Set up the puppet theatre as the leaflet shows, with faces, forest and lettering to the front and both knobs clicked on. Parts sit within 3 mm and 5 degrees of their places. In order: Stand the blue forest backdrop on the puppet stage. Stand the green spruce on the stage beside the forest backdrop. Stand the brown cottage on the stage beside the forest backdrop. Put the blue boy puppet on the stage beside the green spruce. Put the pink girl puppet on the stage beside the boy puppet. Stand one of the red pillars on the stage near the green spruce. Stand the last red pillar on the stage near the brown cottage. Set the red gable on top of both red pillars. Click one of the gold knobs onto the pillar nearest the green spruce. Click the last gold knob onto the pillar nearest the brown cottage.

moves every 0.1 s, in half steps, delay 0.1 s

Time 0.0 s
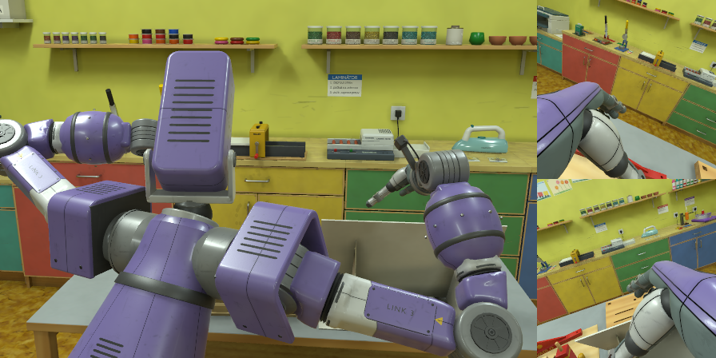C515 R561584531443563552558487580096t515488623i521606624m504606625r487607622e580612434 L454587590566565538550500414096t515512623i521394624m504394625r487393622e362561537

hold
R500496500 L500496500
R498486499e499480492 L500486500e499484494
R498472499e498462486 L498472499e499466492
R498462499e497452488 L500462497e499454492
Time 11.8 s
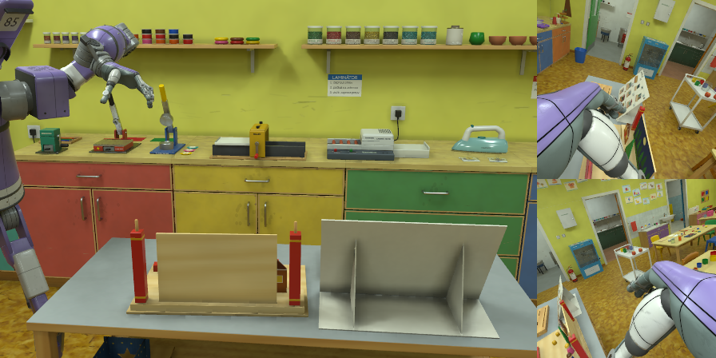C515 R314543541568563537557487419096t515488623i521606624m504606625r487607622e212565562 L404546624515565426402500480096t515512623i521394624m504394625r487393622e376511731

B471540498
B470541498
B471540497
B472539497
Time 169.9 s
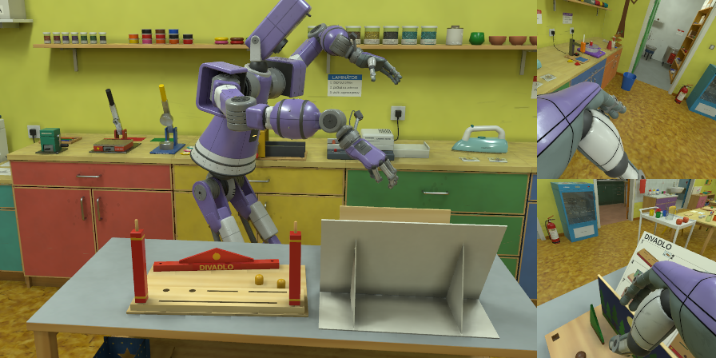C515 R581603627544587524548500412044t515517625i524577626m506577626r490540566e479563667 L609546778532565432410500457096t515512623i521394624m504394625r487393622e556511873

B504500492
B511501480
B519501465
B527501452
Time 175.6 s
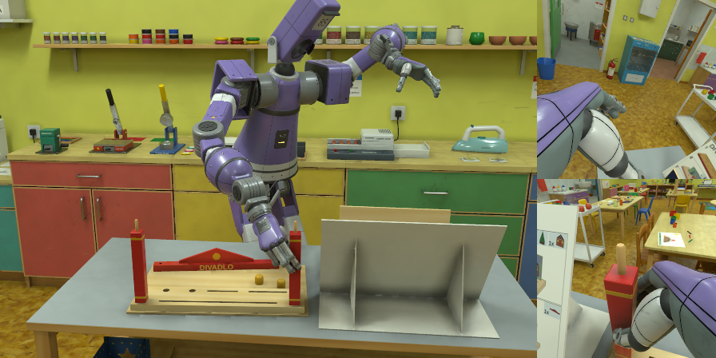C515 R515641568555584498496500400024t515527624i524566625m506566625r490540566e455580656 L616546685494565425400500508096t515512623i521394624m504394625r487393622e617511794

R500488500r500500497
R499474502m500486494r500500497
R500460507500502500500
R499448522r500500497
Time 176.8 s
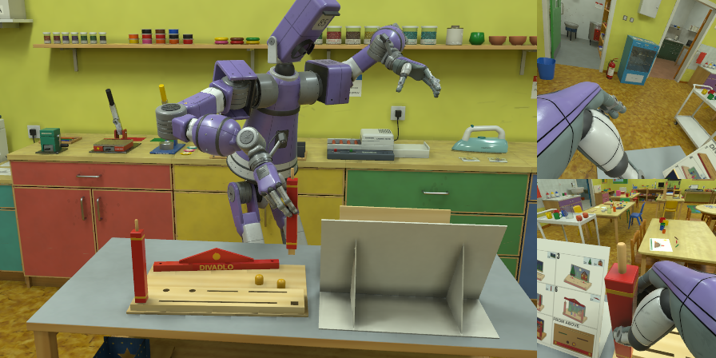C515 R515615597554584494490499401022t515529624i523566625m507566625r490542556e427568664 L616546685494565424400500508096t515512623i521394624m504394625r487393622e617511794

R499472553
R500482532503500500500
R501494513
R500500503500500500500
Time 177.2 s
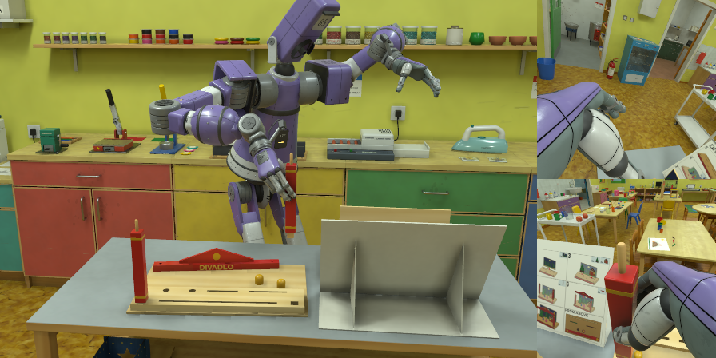C515 R514608609554584493488500401022t515529624i523566625m507566625r490542556e422566667 L616546685494565424400500508096t515512623i521394624m504394625r487393622e617511794

R500500500
hold
B499501501
B498504502
B496509504
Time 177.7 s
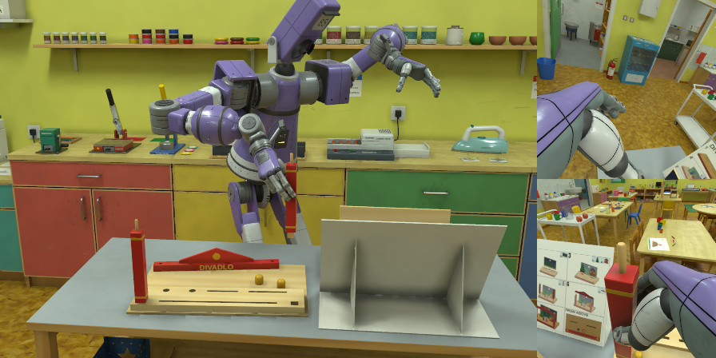C515 R514608609554584493488500401022t515529624i523566625m507566625r490542556e422566668 L616546685494565425400500508096t515512623i521394624m504394625r487393622e617511794

B494514506
B493519509
B491522511
B489526512
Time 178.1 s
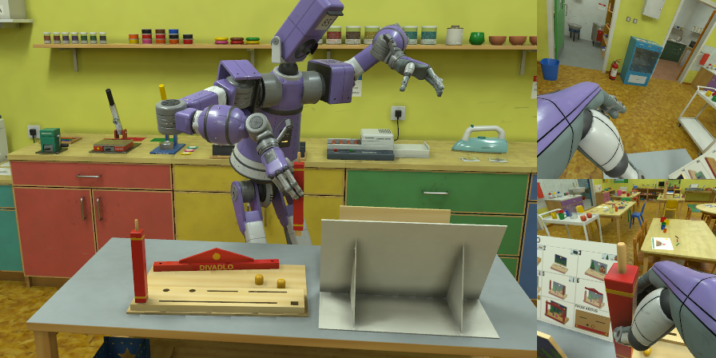C515 R520608613555584494490500401022t515529624i523566625m507566625r490542556e427566671 L620546691495565424400500506096t515512623i521394624m504394625r487393622e620511801

B488529514
B487531515
B486534516
B485536517
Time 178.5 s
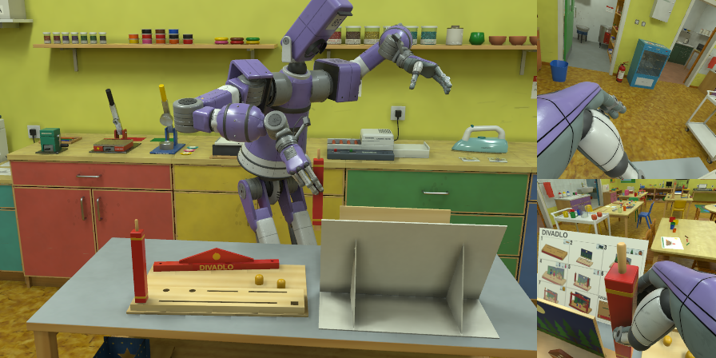C515 R536608625555584497494500400022t515529624i523566625m507566625r490542556e440566678 L632546707499565424400500502096t515512623i521394624m504394625r487393622e627511816

B484537518
B484536517
B485536517
B485535517
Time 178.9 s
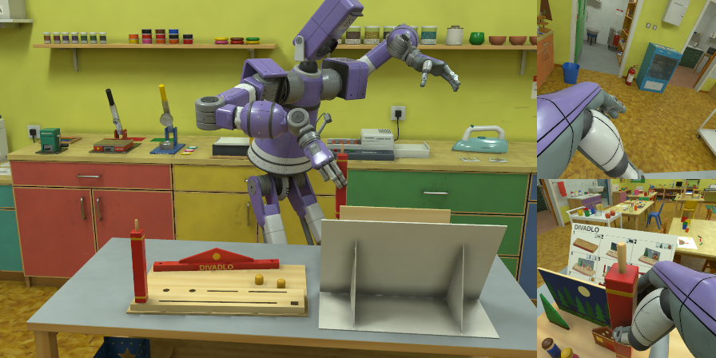C515 R554608641555584500500500400022t515529624i523566625m507566625r490542556e455566688 L646546728503565424400500496096t515512623i521394624m504394625r487393622e635511836

B486534516
B487532515
B488529514
B489525512
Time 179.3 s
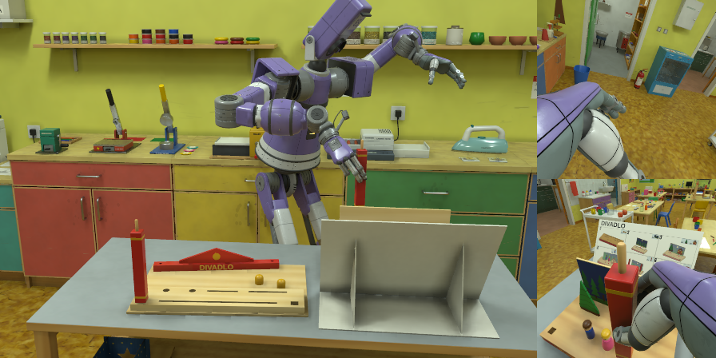C515 R570608656555584502505500400022t515529624i523566625m507566625r490542556e469566698 L658546748507565425400500491096t515512623i521394624m504394625r487393622e641511855

B491521511
B493517509
B495513506
B496509504
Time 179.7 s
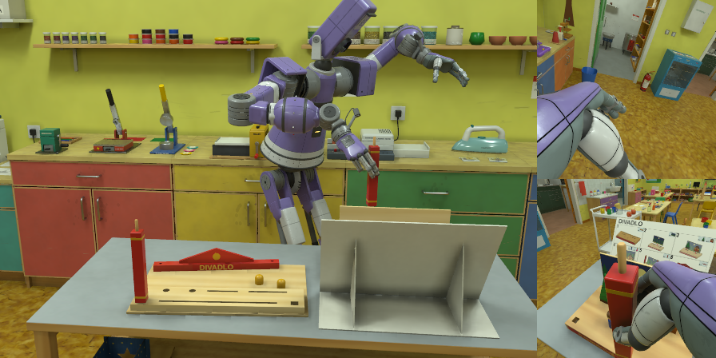C515 R580608667555584504508500400022t515529624i523566625m507566625r490542556e478566705 L665546761509565425401500488096t515512623i521394624m504394625r487393622e644511868

hold
hold
hold
hold
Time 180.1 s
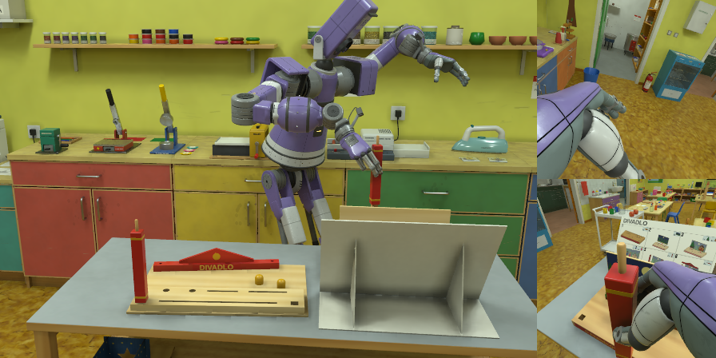C515 R583608670555584504509500400022t515529624i523566625m507566625r490542556e480566707 L666546764510565425401500487096t515512623i521394624m504394625r487393622e645511871

hold
hold
hold
hold
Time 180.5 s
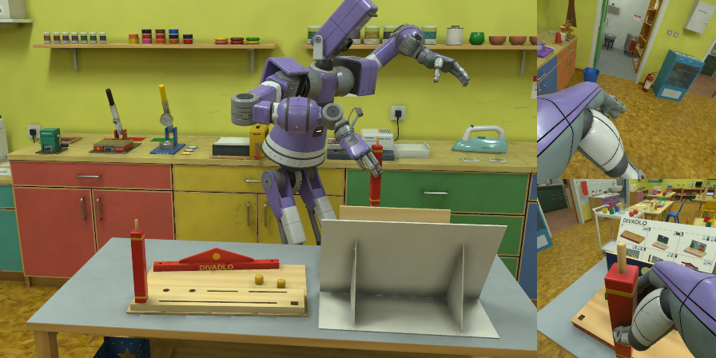C515 R582608669555584505509500400022t515529624i523566625m507566625r490542556e480566707 L666546764510565425401500487096t515512623i521394624m504394625r487393622e645511871

R517506493500502500500
R538514485500504500500
R562524475500506500500
R580532467500510500500
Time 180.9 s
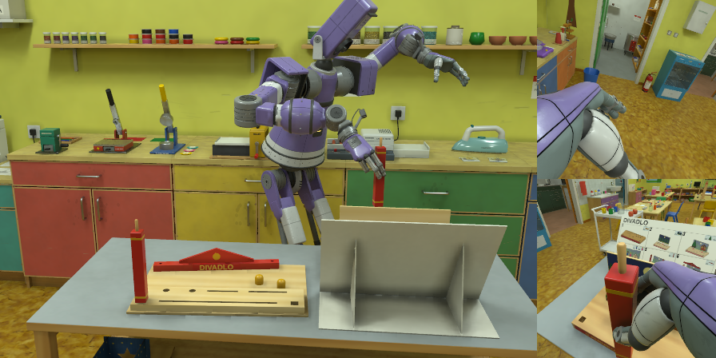C515 R586609667555584504507500400022t515529624i523566625m507566625r490542556e484567705 L666546764510565425401500487096t515512623i521394624m504394625r487393622e645511871

R588536462500512500500
R594538461500512500500
R594536461498510499500
R594536461497510500500
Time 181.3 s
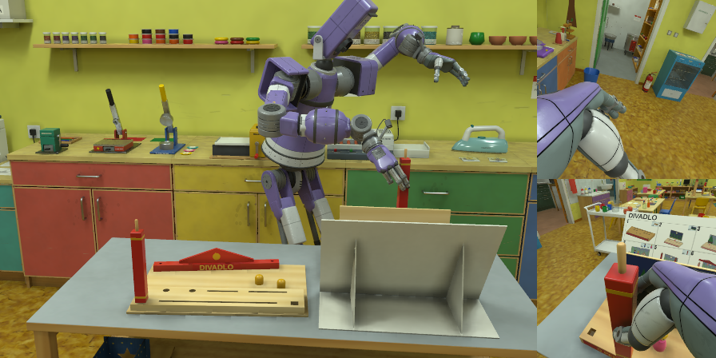C515 R605617659555584500500501400022t515529624i523566625m507566625r490542556e505575702 L666546764510565425401500487096t515512623i521394624m504394625r487393622e645511871

R591536462497512500500
R589538465498512499500
R567536472498508499500
R546536481498506499500
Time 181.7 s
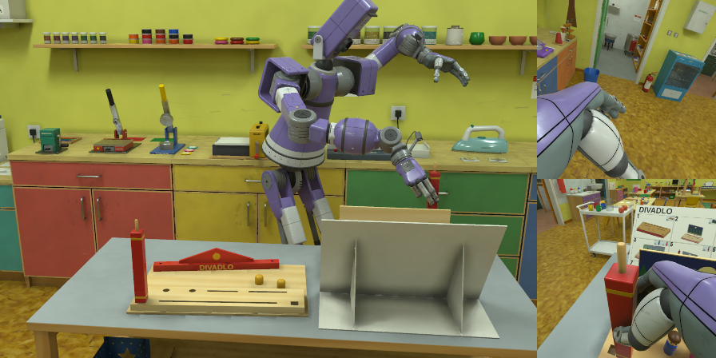C515 R623624652554584496493500400022t515529624i523566625m507566625r490542556e530579704 L666546764510565425401500487096t515512623i521394624m504394625r487393622e645511871

R523530489
R505520496
R500510500
hold
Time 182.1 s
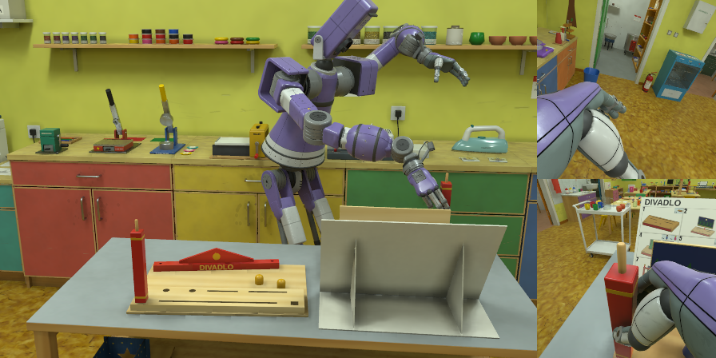C515 R632632649555584494489500401022t515529624i523566625m507566625r490542556e540581708 L666546764510565425401500487096t515512623i521394624m504394625r487393622e645511871

hold
hold
R500500497
R500502497499502502500
R501504498
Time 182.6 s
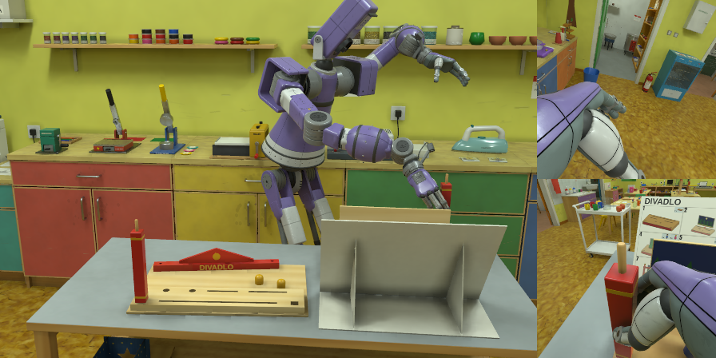C515 R632632648555583494489499401022t515529624i523566625m507566625r490542556e540581708 L666546764510565425401500487096t515512623i521394624m504394625r487393622e645511871

R501506498
R498508499
R498508499t504527490i499486495r500501500
R500506500
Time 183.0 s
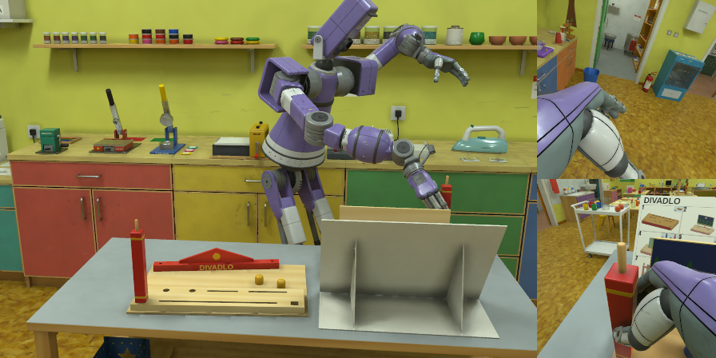C515 R632634648554584493488499401022t515529624i523566625m507566625r490542556e541582709 L666546764510565425401500487096t515512623i521394624m504394625r487393622e645511871

hold
hold
R500500500
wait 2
R500502500
R500504500
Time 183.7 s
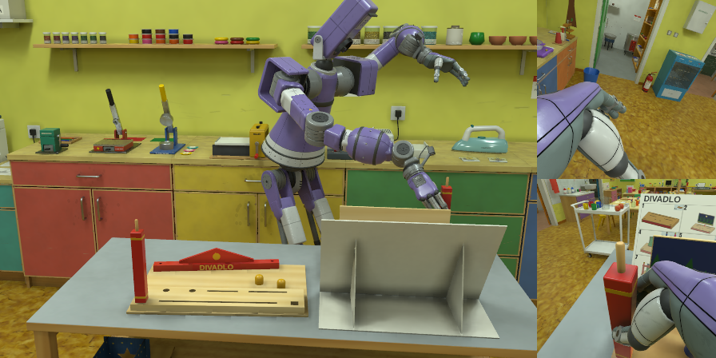C515 R632635648554584493488499401022t516529624i524566625m507566625r490543556e542582709 L666546764510565425401500487096t515512623i521394624m504394625r487393622e645511871

R500508500
R498510499
R497512500
R497512500
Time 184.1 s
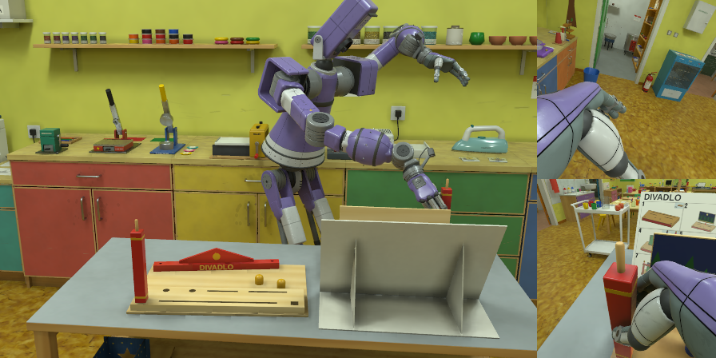C515 R632636648554584493489499401022t516529624i524566625m507566625r490543556e542583709 L666546764510565425401500487096t515512623i521394624m504394625r487393622e645511871

R500508500
R500504500t502521493i498490497m499489496
R500502500t500507498i499496499m500496499
Rt500499500i500501500m500501500
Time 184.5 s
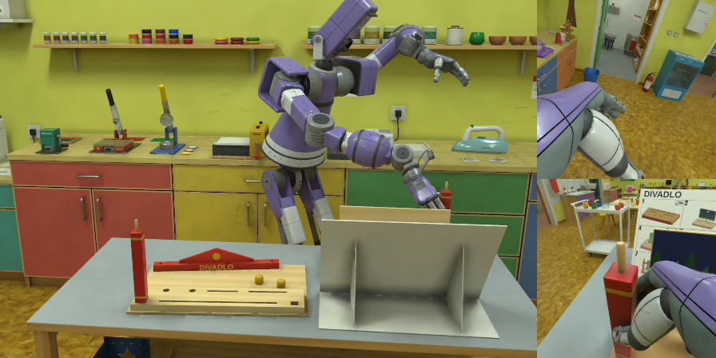C515 R631638648554584493489499401022t517529624i524566625m507566625r490543556e542584710 L666546764510565425401500487096t515512623i521394624m504394625r487393622e645511871

Rt500499500m500501500
Rt500499500i500502500m500502500
R500502500t500498500i500502500m500502500
Rt500494500i500506500m500506500r500499501
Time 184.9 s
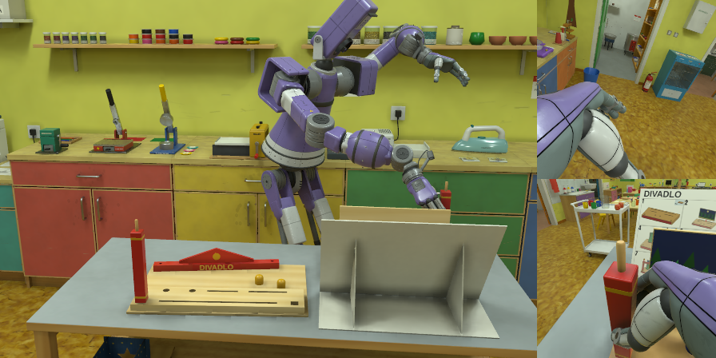C515 R631638648554584493489499401026t517526624i524568625m507568625r490543556e542584710 L666546764510565425401500487096t515512623i521394624m504394625r487393622e645511871

Rt499494500i500506500r500499505
Rt499496500i500503500m499503500r500497507
Rr500498507
Rt499500500r500499505
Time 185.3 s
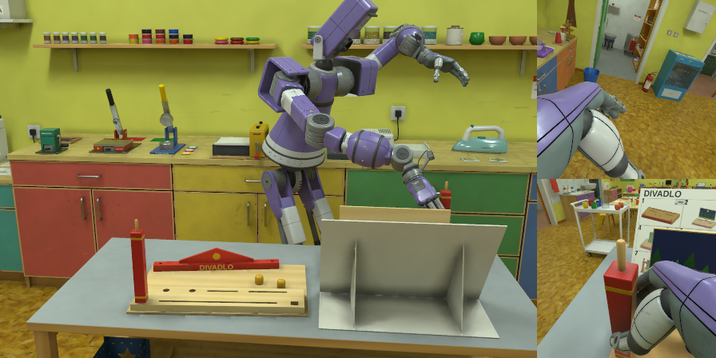C515 R631639648554584493489499401037t516521624i524574625m507573626r490541561e542584710 L666546764510565425401500487096t515512623i521394624m504394625r487393622e645511871

R500492500r500500503
R500480500r500500502
R500460500
R500442500
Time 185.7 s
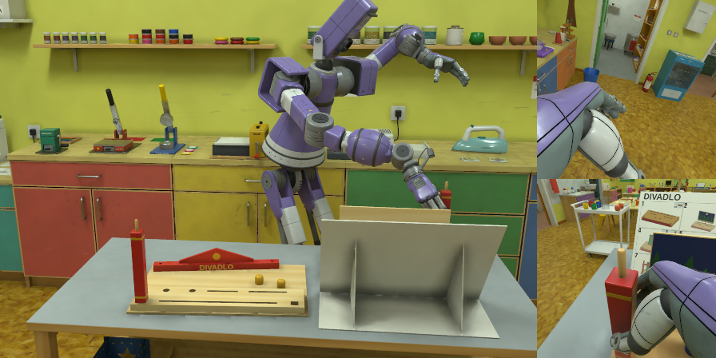C515 R631635648554584493488499401037t515521624i524573625m506573625r490540566e542583709 L666546764510565425401500487096t515512623i521394624m504394625r487393622e645511871

R500424500
R498412499500498500500
R497406500500496500500
R487410501500494500500t500497500i499503500m500503500
